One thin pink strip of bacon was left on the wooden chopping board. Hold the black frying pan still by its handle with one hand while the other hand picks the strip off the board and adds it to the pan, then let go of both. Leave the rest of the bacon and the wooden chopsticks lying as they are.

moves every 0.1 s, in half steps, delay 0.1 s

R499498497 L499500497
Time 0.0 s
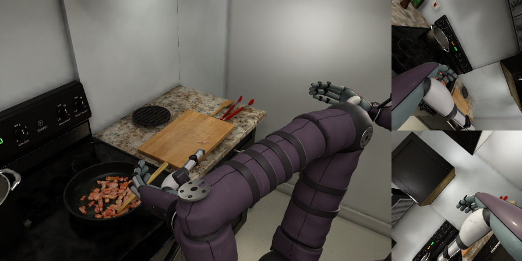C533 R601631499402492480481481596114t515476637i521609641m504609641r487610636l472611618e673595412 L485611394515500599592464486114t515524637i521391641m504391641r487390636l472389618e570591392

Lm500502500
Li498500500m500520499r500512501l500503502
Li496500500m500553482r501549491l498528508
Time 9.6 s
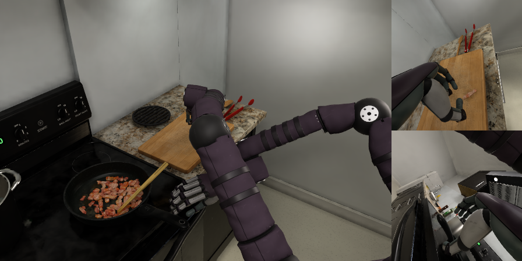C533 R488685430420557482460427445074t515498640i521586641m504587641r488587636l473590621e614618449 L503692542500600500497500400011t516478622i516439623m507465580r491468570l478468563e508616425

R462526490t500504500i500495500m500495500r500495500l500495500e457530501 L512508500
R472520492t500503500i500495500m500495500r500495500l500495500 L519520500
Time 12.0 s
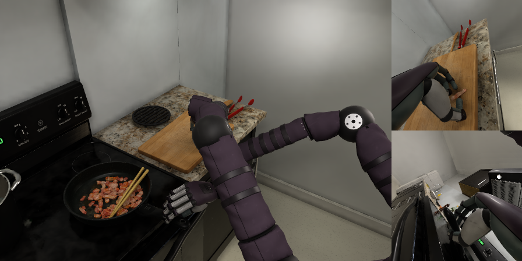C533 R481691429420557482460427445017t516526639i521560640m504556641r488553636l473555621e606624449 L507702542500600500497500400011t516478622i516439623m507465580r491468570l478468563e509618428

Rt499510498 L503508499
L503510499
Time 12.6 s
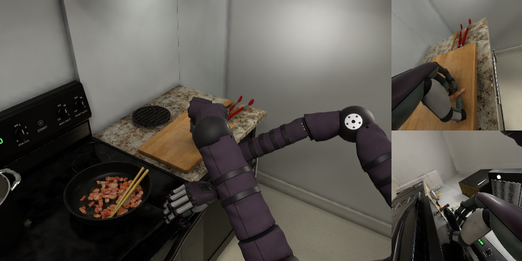C533 R481690428420557482460427445016t516526639i521559640m504555641r488552636l473555621e606624449 L507704543500600501497501400010t516478622i516440622m507465580r491468570l478468563e509619428

L502498497
Lt500500499i499498501
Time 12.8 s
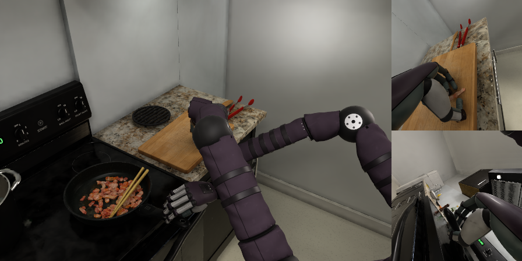C533 R480690428420557482460427445016t516526639i520559640m503555641r488552636l473555621e606624449 L507704543500600501496501400010t516478622i516440622m507465580r491468570l478468563e510619429

L502498497
Li499498501
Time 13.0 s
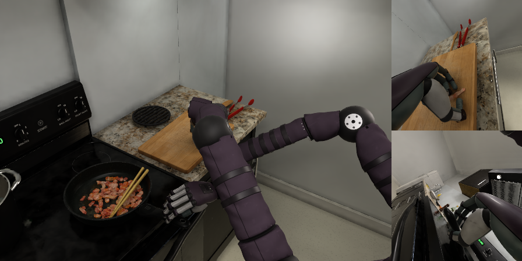C533 R481690429420557482460427445016t516526639i520559640m503555641r488552636l473555621e606624449 L507704543500600501497501400011t516478621i516439622m507465580r491468570l478468563e509618428

hold
Rt498511497 Lt501498500i500501501
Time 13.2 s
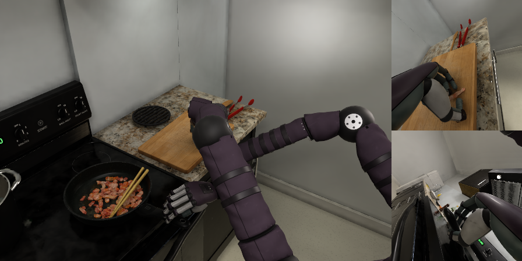C533 R481690429420557482460427445016t516526639i520559640m503555640r488552636l473555621e606624449 L507704542500600500497500400011t516478621i516439622m507465580r491468570l478468563e509618428

L501496498499502502500t501493501i500504501
L500494500t500500501i500501500m500499499r500500499l500500499
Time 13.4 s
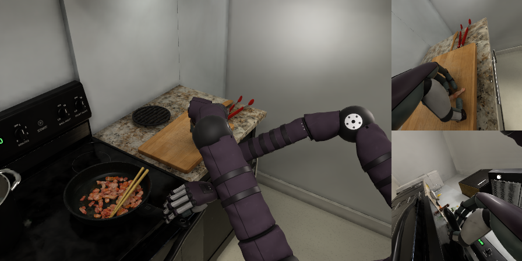C533 R481690429420557482460427445016t516526639i520559640m503555640r488552636l473555621e606624449 L507704543500600500497500400010t516477621i516439623m507465580r491468570l478468563e509618428

L499496502t500501500r500500498l500500498
Lt499502499i500500499m500500498
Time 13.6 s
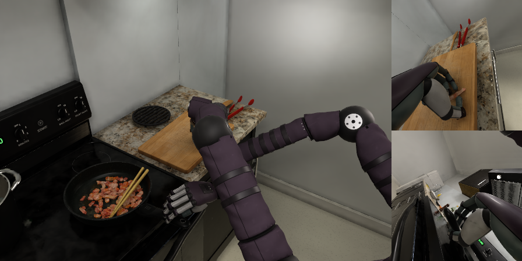C533 R481690429420557482460427445016t516526639i520558640m503555640r488552636l473555621e606624449 L507704543500600500496500400007t516475622i516441623m507465579r491468570l478468563e509619428

L500498500m500500499
Rt497512497 L501498498t500499500i500501500m500500501r500500502l500500501
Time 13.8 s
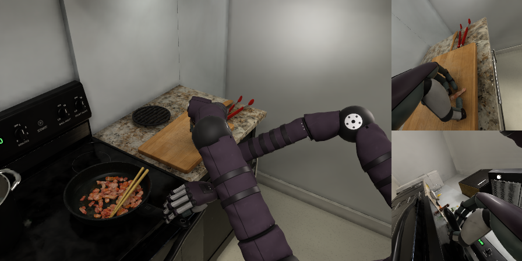C533 R481690429420557482460427445016t516526639i520558640m503555640r488552636l473555621e606624449 L506704543500600500496500400008t516476621i516440622m507465578r491468568l478468561e509619429

Lt501496501i501504501m500500502r500500502
hold
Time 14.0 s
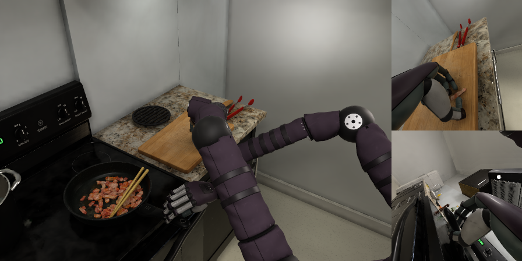C533 R481690428420557482460427445016t516526639i520558640m503555640r488552636l473555621e606624449 L506704543500600500496500400008t516475621i516441622m507465578r491468569l478468562e509619429

Rt497513497m501494498 Lt501496500i501505500
Rt497515496i500494498 Li500505500
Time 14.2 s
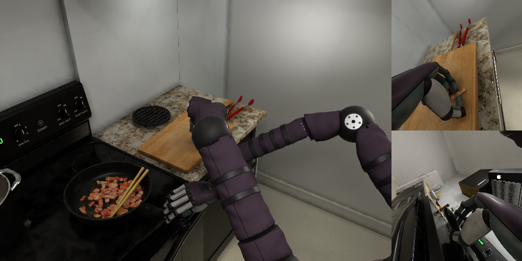C533 R481690428420557482460427445016t516526639i520558640m503555640r488552636l473555621e606624449 L506704543500600500496500400003t516472622i517444623m507465580r491468570l478468562e509619429

Rt497517495m501493497 Lt500498500
Ri500493497 Lt500502500i500501500
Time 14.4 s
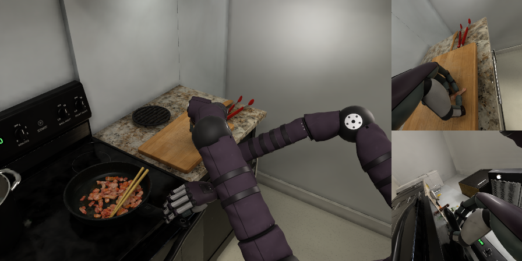C533 R481690429420557482460427445015t516526639i521558640m504555641r488552636l473555621e606624449 L506704543500600500496500400000t517471622i517447623m507465580r491468570l478468562e509619429

Lt500501500i500501499m500500499r500500499l500500499
Lr500500498
Lm500500498
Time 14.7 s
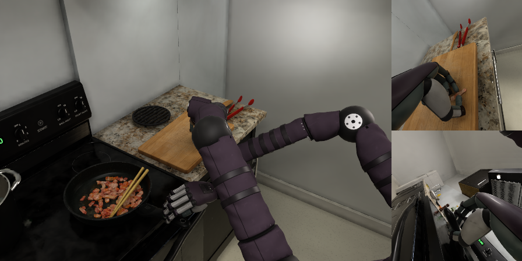C533 R480691429420557482460427445015t516526639i521558640m504555640r488552636l473555621e606624449 L506704543500600500496500400001t517472622i517447623m507465579r491468570l478468562e509619429

Li500501500l500500499
Lt500498500i500500501m500500502r500500502l500500501
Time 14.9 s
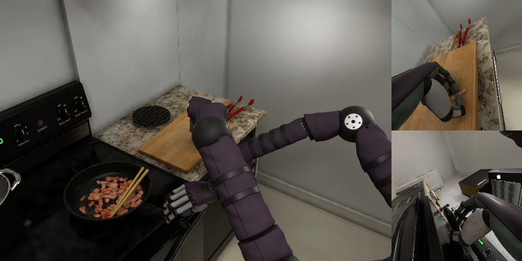C533 R480691429420557482460427445015t516526639i521558640m504555640r488552636l473555621e606624449 L506704543500600500496500400000t517471622i517448622m507465578r491468569l478468561e509619429

Lt500499500i500501500m500500501r500500501l500500501
Ll500499500
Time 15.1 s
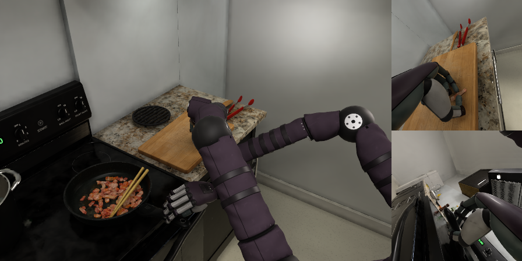C533 R480690429420557482460427445015t516526639i521558640m504555640r488552636l473555621e606624449 L506704543500600500496500400000t517471622i517448623m507465578r491468569l478468561e509619429

L504496498t500499500m500499499r500500498l500500499
L504494498
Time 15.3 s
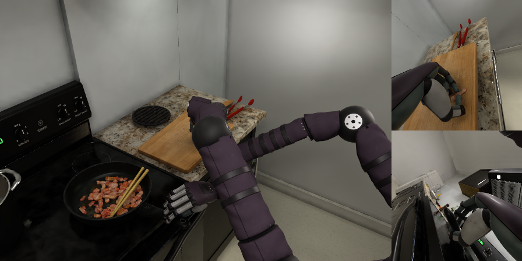C533 R480690429420557482460427445015t516526639i521558640m504555640r488552636l473555621e606624449 L506704543500600500496500400000t517471622i517448623m507465579r491468570l478468562e509619429

L504490498
L501490498
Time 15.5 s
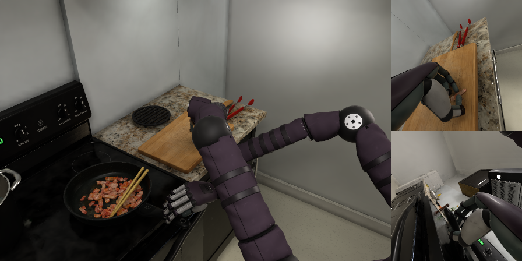C533 R480691429420557482460427445015t516526639i521558640m504555640r488552636l473555621e606624449 L506703543500600500496500400000t517470622i517448623m507465578r491468568l478468561e509619429

Lm499500499
hold
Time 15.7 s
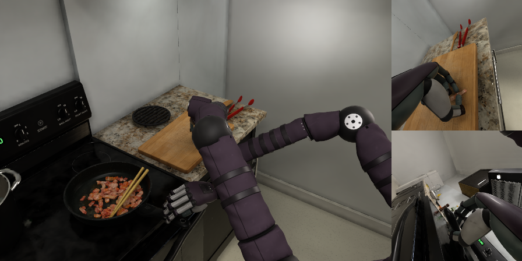C533 R480691429420557482460427445015t516526639i521558640m504555640r488552636l473555621e606624449 L506703543500600500496500400000t517470622i517448623m507465578r491468568l478468561e509619428

hold
L502492497
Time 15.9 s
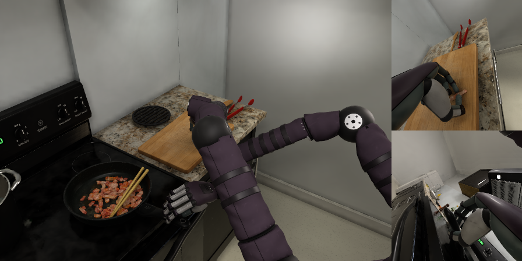C533 R480691429420557482460427445015t516526639i521558640m504555640r488552636l473555621e606624449 L506703543500600500496500400000t517470622i517448623m506465577r491468568l478468561e509619428

L499486494
L494478491
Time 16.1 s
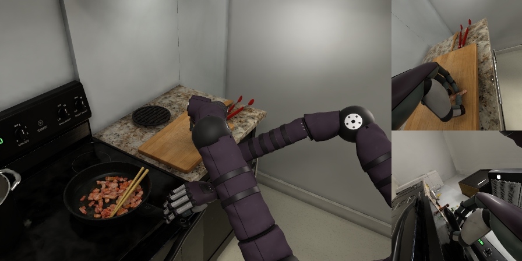C533 R480691429420557482460427445015t516526639i521558640m504555640r488552636l473555621e606624449 L506702543500600500496500400000t517470622i517448623m506465577r491468568l478468561e509619428

L485472486
L475464479500498500500
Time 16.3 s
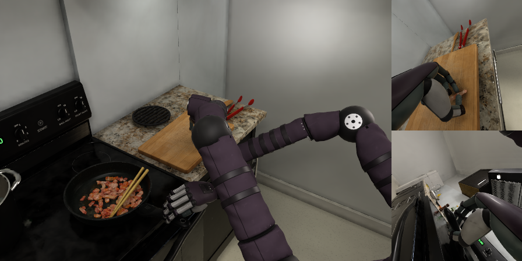C533 R480690429420557482460427445015t516526639i521558640m504555640r488552636l473555621e606624449 L506701542500600500496500400000t517470622i517448623m506465577r491468568l478468561e509618428

L465458473500496500500
L452456464500492500500
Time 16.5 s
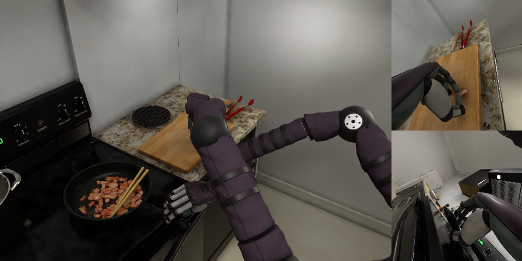C533 R480691429420557482460427445015t516526639i521558640m504555640r488552636l473555621e606624449 L504699541500600500496500400000t517470622i517448623m506465577r491468568l478468561e508617426

L440454457500488500500
L426456448498484499500
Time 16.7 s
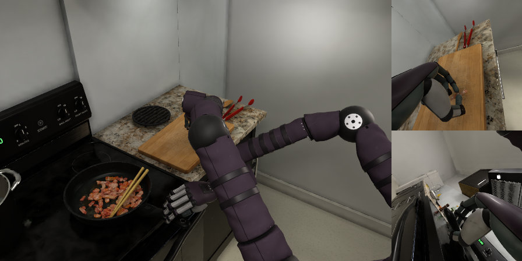C533 R480691429420557482460427445015t516526639i521558640m504555640r488552636l473555621e606624449 L500695539500600500498500400000t517470622i517448623m506465577r491468568l478468561e507615423

L414456441499482497500
L405458433501480498500
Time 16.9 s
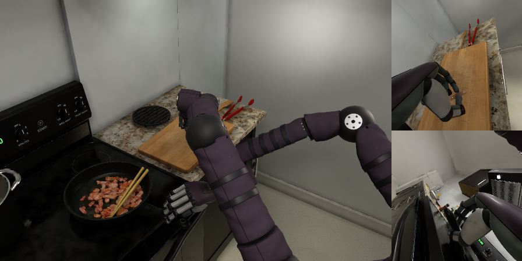C533 R480690429420557482460427445015t516526639i521558640m504555640r488552636l473555621e606624449 L494692535500600500502500400000t517470622i517448623m506465577r491468568l478468561e505612420

L398462425501478498500
L396466422500478500500
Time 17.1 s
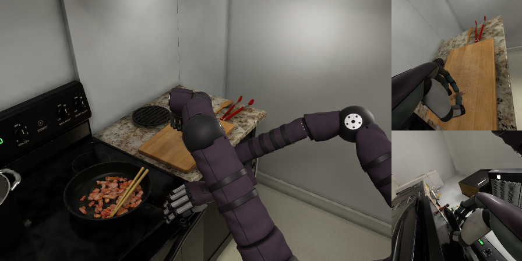C533 R480691429420557482460427445015t516526639i521558640m504555640r488552636l473555621e606624449 L487689530501600500507500400000t517470622i517448623m506465577r491468568l478468561e503610415

L393470418498478499500
Rt496517495i499494498 L392474417498478499500
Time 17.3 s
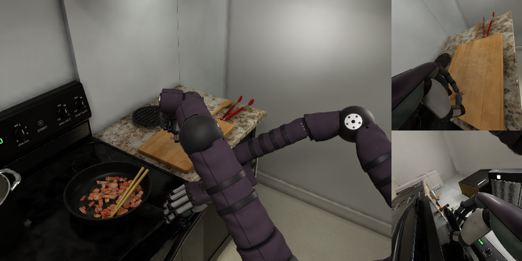C533 R480691429420557482460427445015t516526639i521558640m504555640r488552636l473555621e606624449 L478686524501600501514501401000t517470622i517448623m506465577r491468568l478468561e502607410

L391478414498478499500
L394484413500478500500
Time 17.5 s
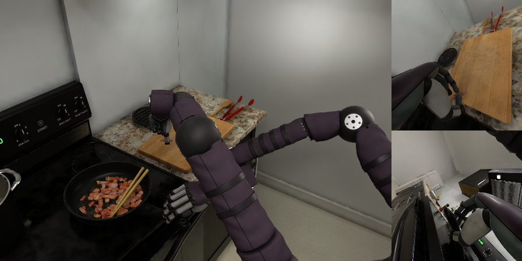C533 R480691429420557482460427445015t515526639i521558640m504555640r488552636l473555621e606624449 L469684517501600500520500402000t517470622i517448623m506465577r491468568l478468561e500606406

L395488412500478500500
L396492410501478498500
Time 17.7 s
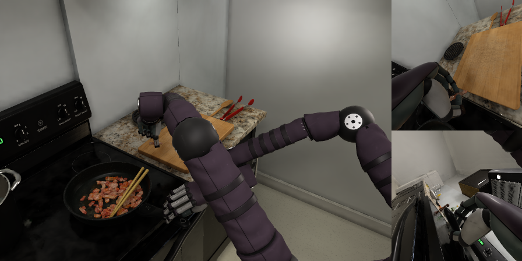C533 R480690428420557482460427445015t515526639i520558640m504555640r488552636l473555621e606624449 L460682510502600500526500403000t517470622i517448623m506465577r491468568l478468561e499604402

L397500408499476497500
L398508407500476500500
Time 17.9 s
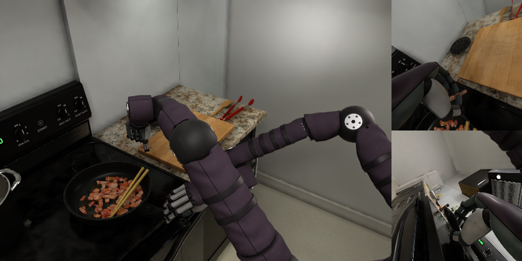C533 R481690429420557482460427445015t515526639i520558640m504555640r488552636l473555621e606624449 L451682503502600501532500405000t517470622i517448623m506465577r491468568l478468561e498603398

L401518406500478500500
L408526410500478500500
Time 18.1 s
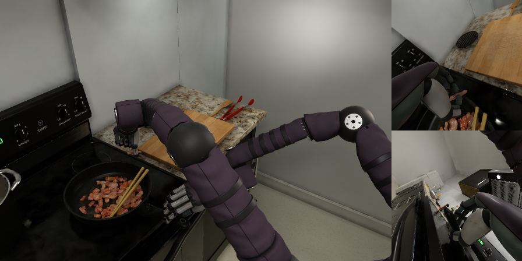C533 R480690428420557482460427445015t515526639i520558640m504555640r488552636l473555621e606624449 L443683496503600501538500408000t517470622i517448623m506465577r491468568l478468561e497603395

L416536416500480500500
L430548424500482500500
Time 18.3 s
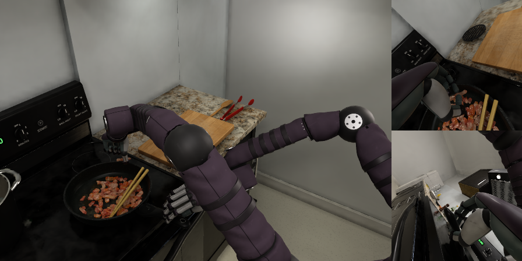C533 R481690429420557482460427445015t515526639i520558640m504555640r488552636l473555621e606624449 L435685489503600501544500410000t517470622i517448623m506465577r491468568l478468561e496603392

L440554434500484500500
L455560445
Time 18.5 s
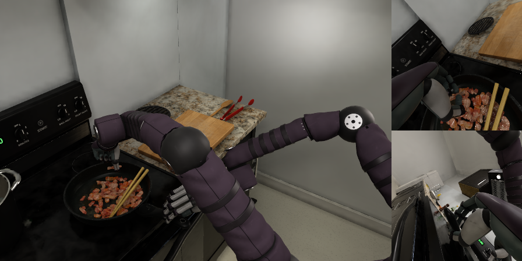C533 R480690429420557482460427445015t515526639i520558640m504555640r488552636l473555621e606624449 L428688482503600501549500413000t517470622i517448623m506465577r491468568l478468561e494603391

L466560457
L475556468
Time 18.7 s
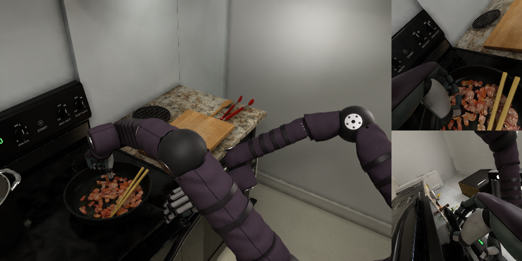C533 R481690429420557482460427445015t515526639i520558640m504555640r488552636l473555621e606624449 L424693478503600501552500415000t517470622i517448623m506465577r491468568l478468561e493604390

L485550476
L490542482
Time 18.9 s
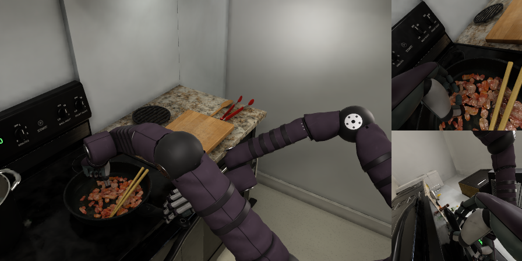C533 R480690429420557482460427445015t515526639i520558640m504555640r488552636l473555621e606624449 L421698475503600501553500415000t517470622i517448623m506465577r491468568l478468561e491606390

L496534488
L498524492
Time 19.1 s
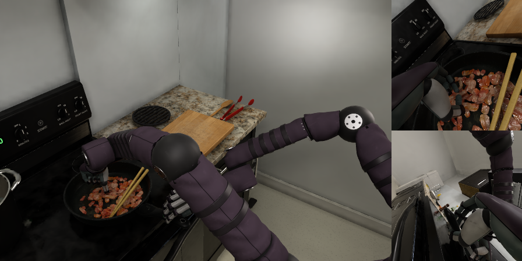C533 R481690429420557482460427445015t515526639i520558640m504555640r488552636l473555621e606624449 L420702473503600501552500415000t517470622i517448623m506465577r491468568l478468561e489607390

Rt495516496i500494498 L502516494
hold
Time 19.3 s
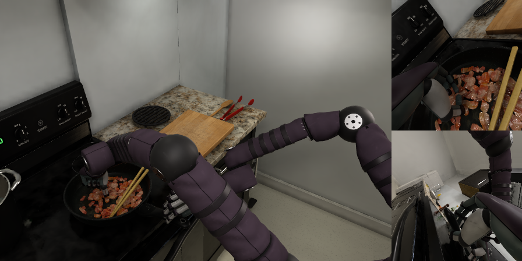C533 R480690429420557482460427445015t515526639i520558640m504555640r488552636l473555621e606624449 L420705473503600501553500415000t517470622i517448623m506465577r491468568l478468561e489608391

L502502497
hold
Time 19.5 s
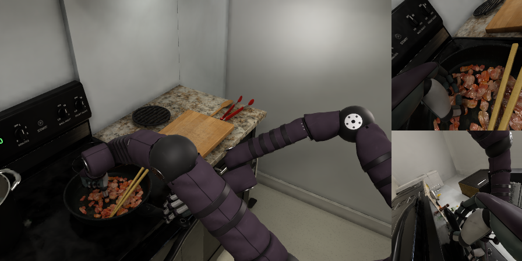C533 R481690429420557482460427445015t515526639i521558640m504555640r488552636l473555621e606624449 L420706472503600501553500415000t517470622i517448623m506465577r491468568l478468561e488608391

hold
L503498499501500498500
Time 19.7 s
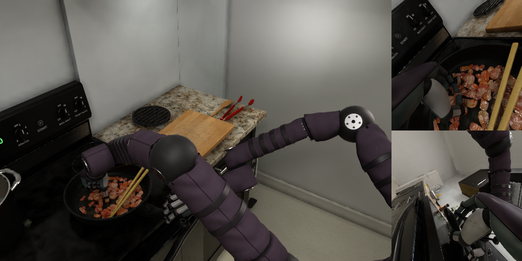C533 R481690429420557482460427445015t515526639i521558640m504555640r488552636l473555621e606624449 L420706472503600501553500415000t517470622i517448623m506465577r491468568l478468561e488608391

hold
Lt500502500i500498500
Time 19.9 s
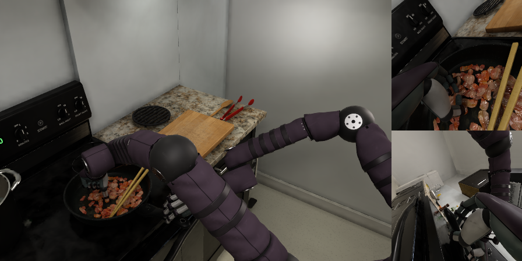C533 R481691429420557482460427445015t515526639i521558640m504555640r488552636l473555621e606624449 L420706472503600501553500415000t517470622i517448623m506465577r491468568l478468561e488608391

Lt499505500i499495500
Lt499508501i499491500m500500501r500500501
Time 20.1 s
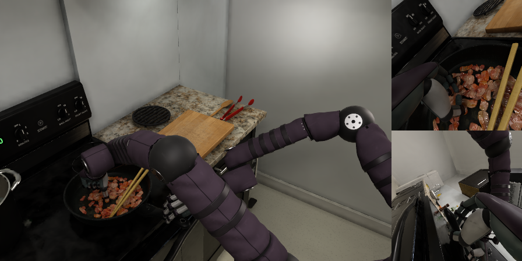C533 R481691429420557482460427445015t515526639i521558640m504555640r488552636l473555621e606624449 L420706472504600502553500415000t517470622i517448623m506465577r491468568l478468561e488608391

Lt499505500i499493500m500500502l500500501
Lr500500502
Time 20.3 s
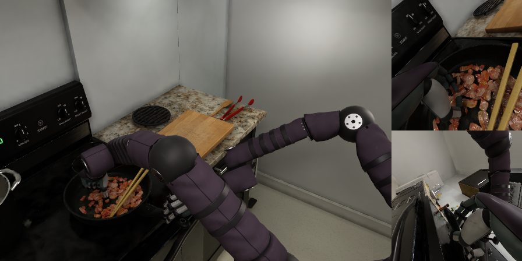C533 R481690429420557482460427445015t515526639i521558640m504555640r488552636l473555621e606624449 L420706472504600502553500415006t516475622i516443623m506465577r491468568l478468561e488608391

Lm500500502l500500501
Ll500500501
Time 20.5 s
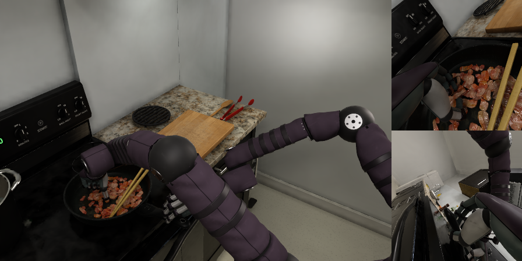C533 R481690429420557482460427445015t515526639i521558640m504555640r488552636l473555621e606624449 L420706472504600502553500415010t516477622i516439623m506465579r491468569l478468562e488608391

hold
L501490498
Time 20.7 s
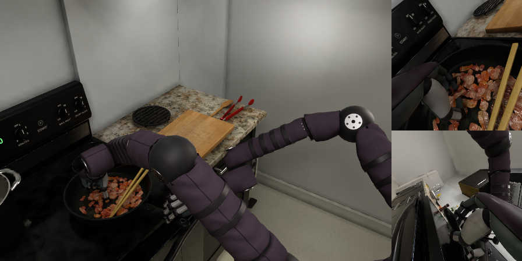C533 R481690429420557482460427445015t515526639i521558640m504555640r488552636l473555621e606624449 L420706472504600502553500415010t516477622i516439623m506465579r491468570l478468562e488608391

L501480498
L501464498
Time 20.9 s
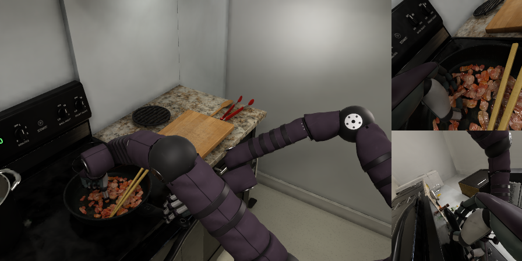C533 R481690429420557482460427445015t515526639i521558640m504555640r488552636l473555621e606624449 L420706472504600502553500415010t516477622i516439623m506465580r491468570l478468563e488608391

L502448497e508488484
L504434498e510486480
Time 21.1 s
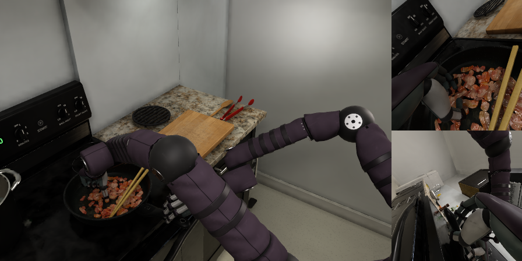C533 R480691429420557482460427445015t515526639i521558640m504555640r488552636l473555621e606624449 L419704472504600502553500415010t516477622i516439623m506465580r491468570l478468563e489607390

L502426497
L503434499
